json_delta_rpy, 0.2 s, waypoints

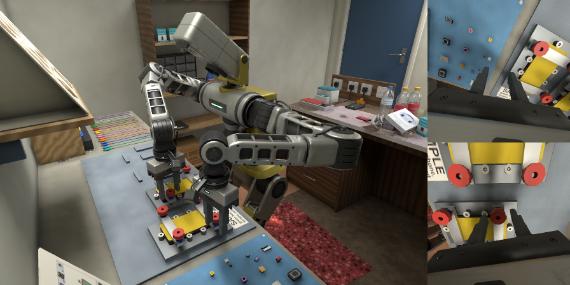R 390 135 928, 0 0 -100, 98 19 0, 47. L 374 385 965, 1 0 -100, 17 -99 0, 41. Base. Camera 648 832 1425, -48 -77 -42, -84 54 -3

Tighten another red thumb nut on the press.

{"right": {"position": {"x": -0.4, "y": -10.9, "z": 16.0}, "rotation": {"roll": 0.0, "pitch": 0.0, "yaw": 18.1}}, "left": {"position": {"x": 0.0, "y": -0.1, "z": 0.1}}, "base": {"forward": -0.1, "left": 0.0, "turn_left": 0.0}}
